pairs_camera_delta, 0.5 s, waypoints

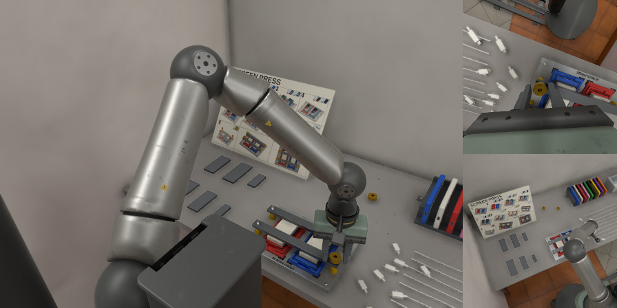R 244 240 875, 5 84 55, -97 -8 22, 35. Camera 757, -5 -84 -55

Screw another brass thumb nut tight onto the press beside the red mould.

position x=+18 y=-42 z=+8 rotation rx=-2.2 ry=-14.7 rz=-9.8
